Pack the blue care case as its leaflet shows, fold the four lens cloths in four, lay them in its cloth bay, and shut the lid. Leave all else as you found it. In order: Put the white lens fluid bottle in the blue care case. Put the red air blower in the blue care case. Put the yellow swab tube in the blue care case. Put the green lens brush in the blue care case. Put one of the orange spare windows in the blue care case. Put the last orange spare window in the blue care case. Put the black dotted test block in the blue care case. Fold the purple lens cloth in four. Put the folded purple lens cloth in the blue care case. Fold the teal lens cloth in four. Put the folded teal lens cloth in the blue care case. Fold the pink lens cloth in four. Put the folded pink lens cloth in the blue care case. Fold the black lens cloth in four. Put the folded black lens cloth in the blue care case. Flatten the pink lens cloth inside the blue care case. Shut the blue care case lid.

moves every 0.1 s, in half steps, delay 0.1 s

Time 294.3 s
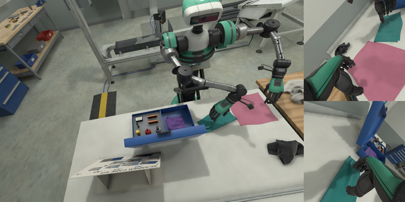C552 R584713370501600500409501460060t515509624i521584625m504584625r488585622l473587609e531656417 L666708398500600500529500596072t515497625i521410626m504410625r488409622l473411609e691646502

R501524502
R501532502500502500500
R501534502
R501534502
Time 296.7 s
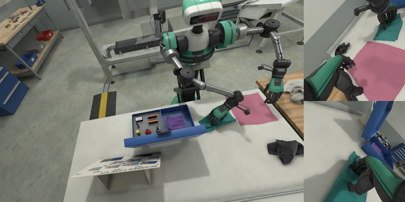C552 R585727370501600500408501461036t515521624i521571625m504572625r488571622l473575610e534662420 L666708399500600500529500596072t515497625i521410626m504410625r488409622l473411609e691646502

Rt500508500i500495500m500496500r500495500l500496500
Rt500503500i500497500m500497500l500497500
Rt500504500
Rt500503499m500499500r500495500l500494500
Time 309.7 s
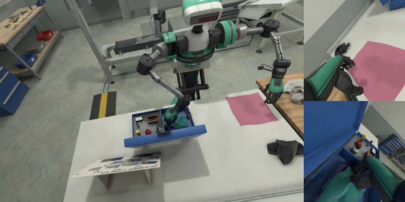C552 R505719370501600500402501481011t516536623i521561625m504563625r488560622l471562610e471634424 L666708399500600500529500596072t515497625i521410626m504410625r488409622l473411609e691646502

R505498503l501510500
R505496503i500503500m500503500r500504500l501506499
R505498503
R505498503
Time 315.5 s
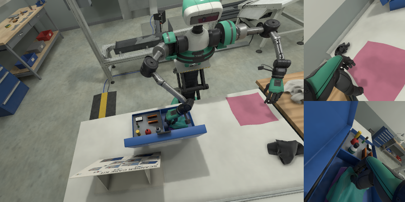C552 R505721368498600500400498500001t515540623i521556625m504558625r487554622l472556609e477636420 L666708399500600500529500596072t515497625i521410626m504410625r488409622l473411609e691646502

Rt500498501m500500501r500498500l500498500
hold
Rm500499500
Rl500499500
Rt500499500
R500498500t500503499i500498499m500499499
R498496501t501508498i499495499m500498499
R496494501t501512496i499493498m500497499
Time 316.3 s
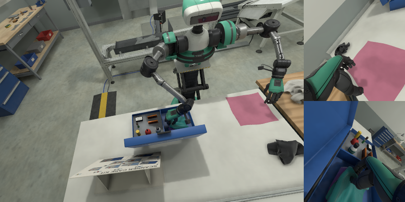C552 R505721368498600500400498500002t515539623i521555625m504557625r487552622l472554609e477636420 L666708399500600500529500596072t515497625i521410626m504410625r488409622l473411609e691646502

R494496500
Rt501511496m500497499r500499500l500499500
Ri500493497
Rr500499500
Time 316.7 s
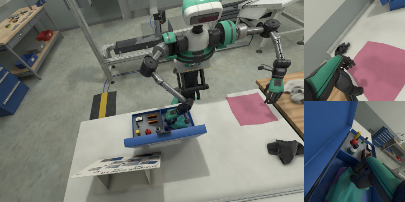C552 R505721368498600500400498500000t515541623i521555625m504555624r487551622l472553609e476636421 L666708399500600500529500596072t515497625i521410626m504410625r488409622l473411609e691646502

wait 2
R501494502
R503490500
R506486500
R507486502
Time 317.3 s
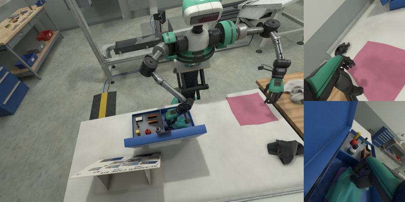C552 R505719368498600500400498500000t515541623i521555625m504555624r487551622l472553609e476635421 L666708399500600500529500596072t515497625i521410626m504410625r488409622l473411609e691646502

R510482502
R510482502
R510480502
R508480501
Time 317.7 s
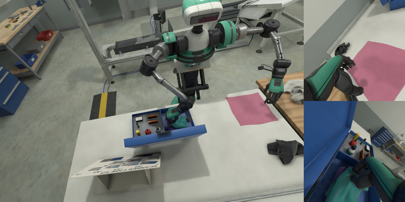C552 R507716369498600500400498500000t515541623i521555625m504555624r487551622l472553609e476633421 L666708399500600500529500596072t515497625i521410626m504410625r488409622l473411609e691646502

R508482501
R507484499
R506490500
hold
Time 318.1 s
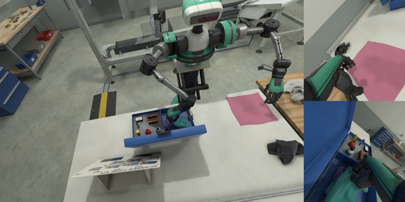C552 R508712368498600500400498500000t515541623i521555625m504555624r487551622l472553609e477632421 L666708399500600500529500596072t515497625i521410626m504410625r488409622l473411609e691646502

hold
hold
R506490500500498503500
R515478503
R524468503500498503500
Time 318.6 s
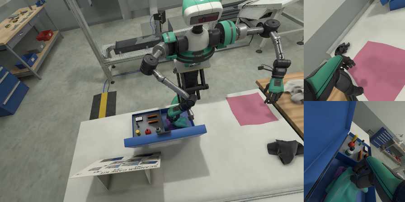C552 R510710369497600500400497499000t515541623i521555625m504555624r487551622l472553609e478631421 L665708399500600500529500596072t515497625i521410626m504410625r488409622l473411609e691646502

R527462503500496506500
R528460502500496506500
R530458504500496506500
R525458505500496506500
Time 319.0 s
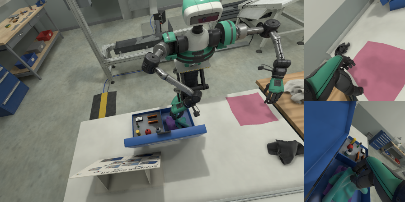C552 R515703369493600499400493497000t515541623i521555625m504555624r487551622l472553609e481628420 L666708399500600500529500596072t515497625i521410626m504410625r488409622l473411609e691646502

R521456503501496507500
R517456501499496508500
R513456502499496511500
R507456502500496513500e518474503
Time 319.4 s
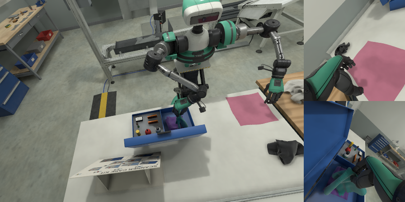C552 R519694370487599498401487494000t515541623i521555625m504555624r487551622l472553609e485624420 L666708399500600500529500596072t515497625i521410626m504410625r488409622l473411609e691646502

R500458500500496513500e522466505
R493464498499496514500e521466506
R486474499499496517500e520474504
R480486499499498517500e511484504
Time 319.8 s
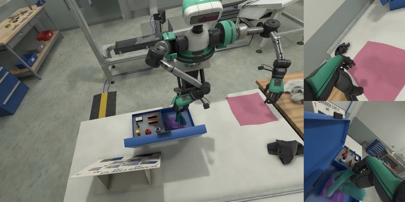C552 R517687370477597498403477491000t515541623i521555625m504555624r487551622l472553609e489618421 L666708399500600500529500596072t515497625i521410626m504410625r488409622l473411609e691646502

R475494498499498517500
R473498497499496517500
R472502498499496514500
R477500498499498511500
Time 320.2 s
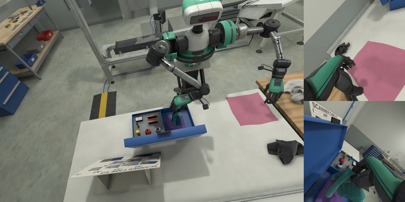C552 R511686369466594496407466489000t515541623i521555625m504555624r487551622l472553609e489617421 L666708399500600500529500596072t515497625i521410626m504410625r488409622l473411609e691646502

R483500499498500510500
R492500499
hold
hold
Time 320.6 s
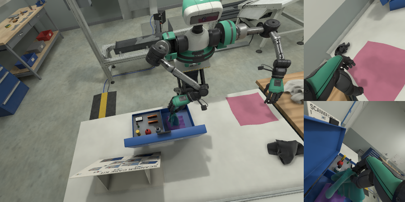C552 R509686369462592495408462489000t515541623i521555625m504555624r487551622l472553609e489617421 L666708399500600500529500596072t515497625i521410626m504410625r488409622l473411609e691646502

hold
hold
hold
hold
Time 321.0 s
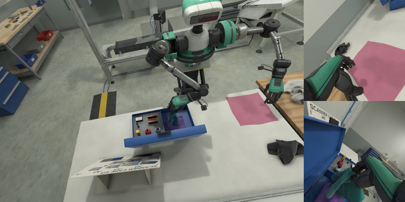C552 R509686369462592495408462489000t515541623i521555625m504555624r487551622l472553609e489617421 L666708399500600500529500596072t515497625i521410626m504410625r488409622l473411609e691646502

hold
hold
hold
hold
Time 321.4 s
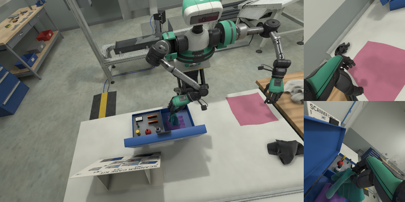C552 R509686369462592495408462489000t515541623i521555625m504555624r487551622l472553609e489617421 L666708399500600500529500596072t515497625i521410626m504410625r488409622l473411609e691646502

hold
R494500500500502500500
R489502499500506500500
R485502497500510500500
R483502499500512500500
R483502499500512500500
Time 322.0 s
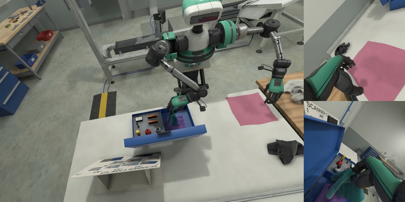C552 R507686368462593497408462494000t515541623i521555625m504555624r487551622l472553609e489618421 L666708399500600500529500596072t515497625i521410626m504410625r488409622l473411609e691646502

R483504499500510500500
R485504497500510500500
R483502499500512500500
R482502497500512500500
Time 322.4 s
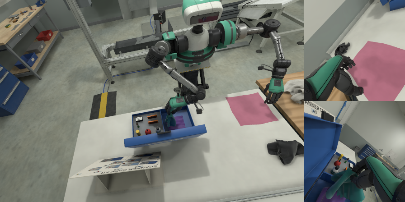C552 R504687368462593500407462501000t515541623i521555625m504555624r487551622l472553609e488619420 L666708399500600500529500596072t515497625i521410626m504410625r488409622l473411609e691646502

R482502497500510500500
R485502497500510500500
R486502499500510500500
R486504499500510500500
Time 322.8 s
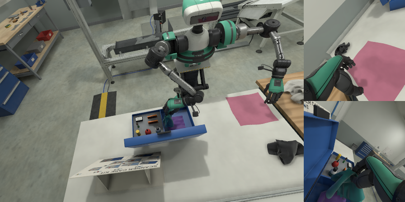C552 R500688368462593503408462508000t515541623i521555625m504555624r487551622l472553609e488621420 L666708399500600500529500596072t515497625i521410626m504410625r488409622l473411609e691646502

R487510498500510500500
R492518499
R497524500
R503526500500498500500
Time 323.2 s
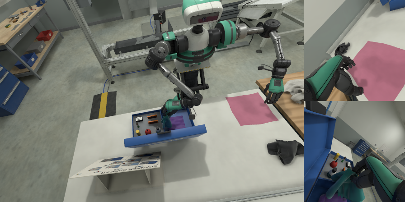C552 R498690367462593505408462513000t515541623i521555625m504555624r487551622l472553609e488623419 L666708399500600500529500596072t515497625i521410626m504410625r488409622l473411609e691646502

R508526501
R515522503499496498500
R518518503500494497500
R522512505499492496500
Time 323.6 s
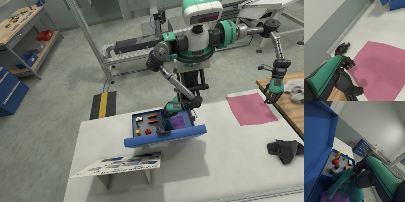C552 R500695368463593504408463511000t515541623i521555625m504555624r487551622l472553609e489625418 L666708399500600500529500596072t515497625i521410626m504410625r488409622l473411609e691646502

R524508506500490494500
R525506505499490493500
R525508505499490493500
R525510505499492493500e507496499
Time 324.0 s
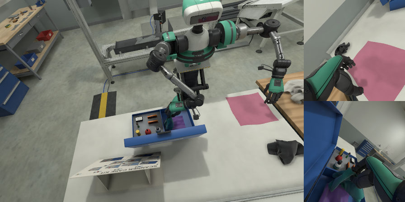C552 R505698368466594502406466505000t515541623i521555625m504555624r487551622l472553609e489625418 L666708399500600500529500596072t515497625i521410626m504410625r488409622l473411609e691646502

R524510506500492494500
R522514505500492494500
R521516506501492492500
R521520506501492492500
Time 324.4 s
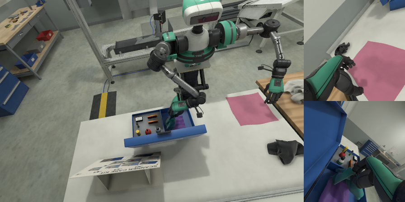C552 R510700369470595500405470500000t515541623i521555625m504555624r487551622l472553609e490625418 L666708399500600500529500596072t515497625i521410626m504410625r488409622l473411609e691646502

R521520506501492492500
R521520506499492493500
R520520504501492492500
R518522506501492492500
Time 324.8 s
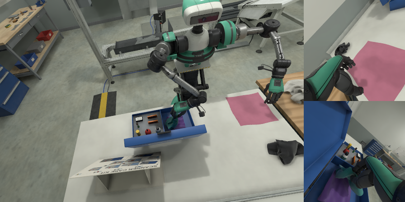C552 R515704371476597498403476494000t515541623i521555625m504555624r487551622l472553609e490626418 L666708399500600500529500596072t515497625i521410626m504410625r488409622l473411609e691646502

R517522504501494492500
R517524504501496492500
R515524503501496492500
R515524503501496492500
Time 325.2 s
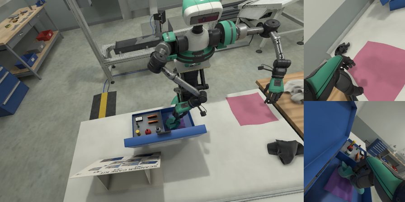C552 R518709371482598498402482490000t515541623i521555625m504555624r487551622l472553609e490628417 L666708399500600500529500596072t515497625i521410626m504410625r488409622l473411609e691646502

R514524504499498490500
R512522505501498492500
R511516504502498493500
R507510502
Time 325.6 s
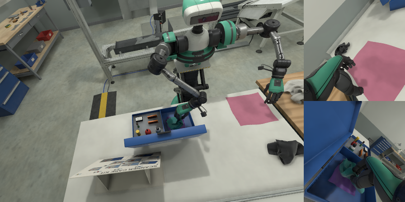C552 R521714372488599498401488488000t515541623i521555625m504555624r487551622l472553609e490630417 L666708399500600500529500596072t515497625i521410626m504410625r488409622l473411609e691646502

hold
hold
hold
R506506500498500504500
R511512501498500510500
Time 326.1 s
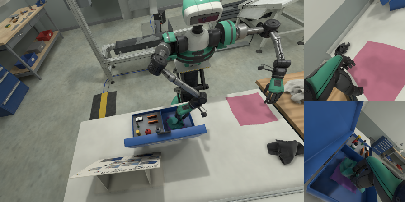C552 R522715372489599499401489488000t515541623i521555625m504555624r487551622l472553609e491631416 L666708399500600500529500596072t515497625i521410626m504410625r488409622l473411609e691646502

R511514501499500511500
R507512499499500508500
R503508500
hold
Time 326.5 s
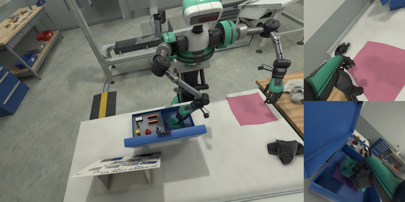C552 R524718372482598498402482488000t515541623i521555625m504555624r487551622l472553609e496633415 L666708398500600500529500596072t515497625i521410626m504410625r488409622l473411609e691646502

hold
hold
hold
Rt501504498i499498499m500502500r500504500l500504501
Rt500492501i500507500m500509501r500511500l499510501
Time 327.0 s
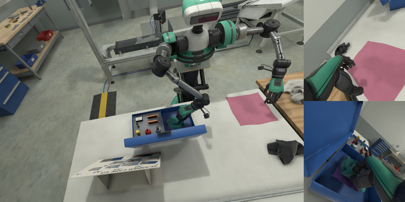C552 R524718372482598498402482488000t515541623i521555625m504555624r487551622l472553609e496633415 L666708399500600500529500596072t515497625i521410626m504410625r488409622l473411609e691646502

Rt500484501i500513500m500514501r500514500l500517500
Rt499483502i500513501
Rr500509500l501509499
Rt500496500i500503500
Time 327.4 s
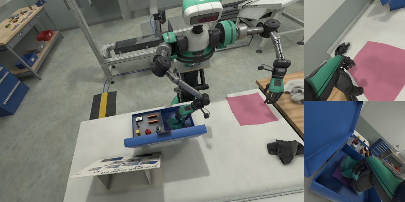C552 R524718372482598498402482488027t515526624i521568625m504568625r487565622l472569609e496633415 L666708399500600500529500596072t515497625i521410626m504410625r488409622l473411609e691646502

hold
hold
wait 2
R498498501499500498500
R497496500499500496500
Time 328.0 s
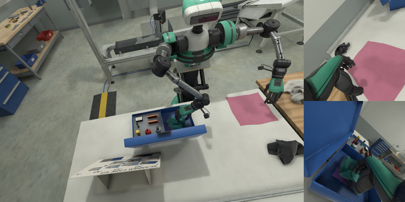C552 R524718372482598498402482488030t515524624i521569625m504569625r487569622l472572609e495633415 L666708399500600500529500596072t515497625i521410626m504410625r488409622l473411609e691646502

R497494500500500494500
R497494500502500496500
R496494501502500496500
R496494501500500494500
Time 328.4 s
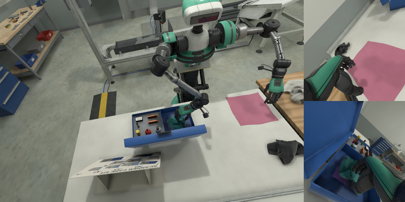C552 R523717372485599498402485488030t515524624i521569625m504569625r487569622l472572609e493632416 L666708399500600500529500596072t515497625i521410626m504410625r488409622l473411609e691646502

R498490501500500494500
R503484503500500494500
R507480502
R513478502502500496500
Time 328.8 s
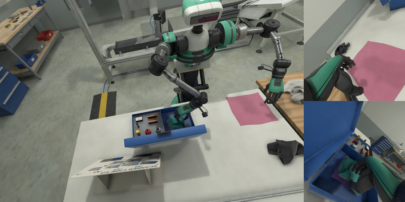C552 R524715373489599498401489488030t515524624i521569625m504569625r487569622l472572609e491630416 L666708399500600500529500596072t515497625i521410626m504410625r488409622l473411609e691646502

R515474503500500494500
R515472503500500494500
R514468501500500494500
R511464501501500492500
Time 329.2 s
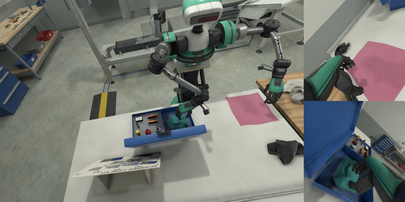C552 R527710373493600499401492488030t515524624i521569625m504569625r487569622l472572609e490628417 L666708399500600500529500596072t515497625i521410626m504410625r488409622l473411609e691646502

R507464502501500489500
R503466500502500490500
R501472502
R500478500
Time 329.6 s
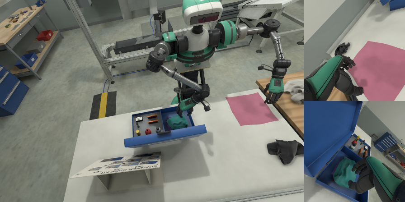C552 R528703373499600500401499488030t515524624i521569625m504569625r487569622l472572609e487625419 L666708399500600500529500596072t515497625i521410626m504410625r488409622l473411609e691646502

R500486500
hold
hold
hold
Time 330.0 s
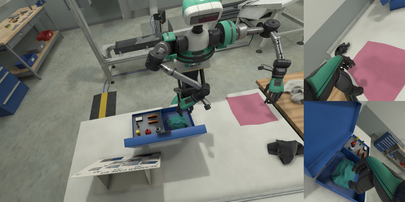C552 R528700373499600500401499488030t515524624i521569625m504569625r487569622l472572609e487624419 L666708399500600500529500596072t515497625i521410626m504410625r488409622l473411609e691646502

R497500500499492498500t500504500i500495500m500495500r500495500l500495500
R496500501500484500500
R491498502500478500500t500504500e487486509
R490498503500474500500t500507498i500497499m500499499r500499500
R489496502500468500500t500500501i500499500m501500500
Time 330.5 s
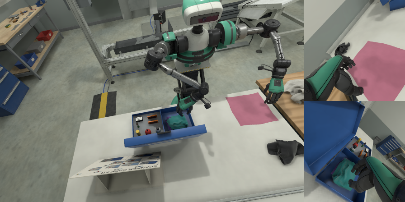C552 R527700373499600500403499476021t515529624i521565625m504564625r487565622l472567609e484622421 L666708398500600500529500596072t515497625i521410626m504410625r488409622l473411609e691646502

R487498503500464500500t500502500i500498500m500499500
R487496503500464500500t501508498i500495499m500497500
R487498503500464500500t500499500i500501500m500500501
R489498502500464500500
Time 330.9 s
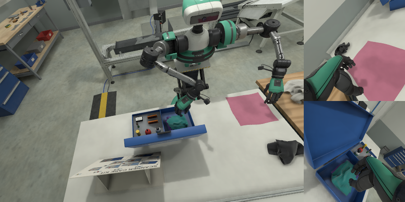C552 R525700374500600500412499453012t516535623i521561624m504562625r487565622l472567609e477621425 L666708399500600500529500596072t515497625i521410626m504410625r488409622l473411609e691646502

R489498502500464500500m500502500
R487498503501464502500
R486498502501464502500e459512522
R486498502500464500500e453522525
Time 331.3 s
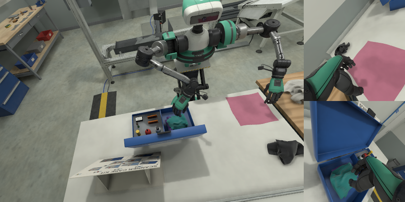C552 R522699374499600500429499430020t515529624i521564625m504564625r487565622l472567609e469621429 L666708399500600500529500596072t515497625i521410626m504410625r488409622l473411609e691646502

R487498503500464500500e454522526
R487496503500464500500
R489498502500464500500e457522529
R487498503500466500500e454530532
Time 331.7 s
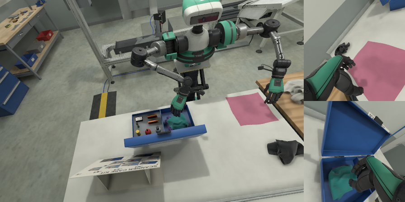C552 R520699375499600500446499416020t515529624i521564625m504564625r487565622l472567609e460625435 L666708398500600500529500596072t515497625i521410626m504410625r488409622l473411609e691646502

R486498502500466500500
R486498502500464500500
R487498503500464500500
R489498502500464500500
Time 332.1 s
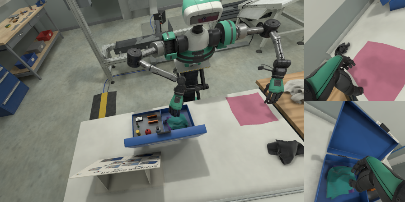C552 R517699375499600500469499405020t515529624i521564625m504564625r487565622l472567609e452630442 L666708399500600500529500596072t515497625i521410626m504410625r488409622l473411609e691646502

R489498502500466500500e469528535
R489498502500466500500e468532536
R489500502502470499500e475522532
R489496502500474500500e481512527
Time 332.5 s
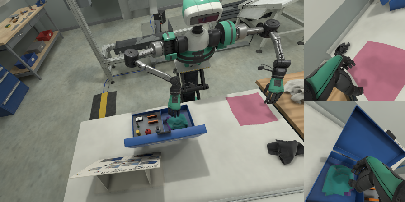C552 R515698375499600499493499400020t515529624i521564625m504564625r487565622l472567609e446634448 L666708398500600500529500596072t515497625i521410626m504410625r488409622l473411609e691646502

R490500503500476500500e486514523
R494496502500480500500e487506522
R494498500500484500500
R497500500500490500500
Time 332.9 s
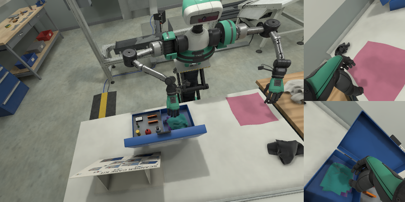C552 R513698376499600499509499400020t515529624i521564625m504564625r487565622l472567609e443636452 L666708399500600500529500596072t515497625i521410626m504410625r488409622l473411609e691646502

hold
hold
hold
R500506497497502503500t500494500i500506500m500506500r500506500l500506500
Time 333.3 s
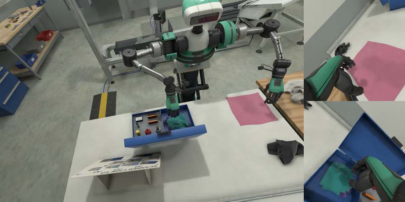C552 R513698376499600499512499401020t515529624i521564625m504564625r487565622l472567609e443637453 L666708399500600500529500596072t515497625i521410626m504410625r488409622l473411609e691646502

R501514492492502507500t500488500i500512500m500512500r500510500l500512500
R501524489487502509500t500488500i500512500m500511500r500511500
R501528486482502510500i500507500m500507500r500508500l500507500
R501532483479502513500t500497500r500504500
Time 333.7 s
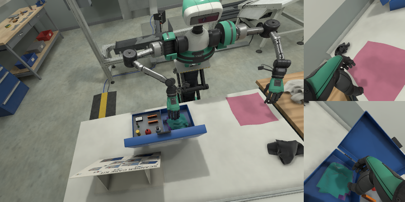C552 R513702373494599491511492401044t515517624i521577625m504576625r487576622l472579609e444637450 L666708399500600500529500596072t515497625i521410626m504410625r488409622l473411609e691646502

R503534482478500514500e512520477 Le500498500
R501536483478502514500
R503536485479502513500
R501538486485502510500
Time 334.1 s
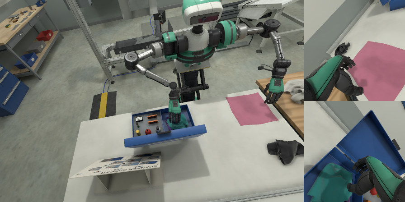C552 R513709369485596476511478403046t515516624i521577625m504577625r487578622l472580609e447640445 L666708399500600500529500596072t515497625i521410626m504410625r488409622l473411609e691646502

R502540487490500506500
R501540492
R500536497
R499526498
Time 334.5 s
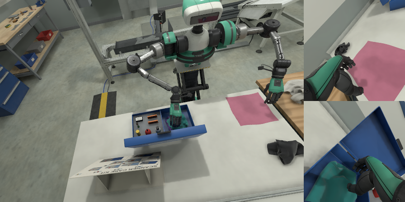C552 R513717367482594472512474404046t515516624i521577625m504577625r487578622l472580609e449643442 L666708398500600500529500596072t515497625i521410626m504410625r488409622l473411609e691646502

R500518500
R500510497
hold
R500500500
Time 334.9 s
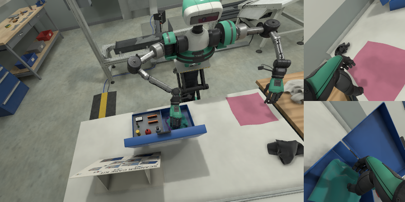C552 R513720366482594472512474404046t515516624i521577625m504577625r487578622l472580609e450644441 L666708399500600500529500596072t515497625i521410626m504410625r488409622l473411609e691646502

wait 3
Rt500506500i500496500m500495500r500495500l501494500
R500498497
Rt500505500i500496500m500495500r500495500l500495500
R500498497t500504500i500496500m500495500r500495500l500495500
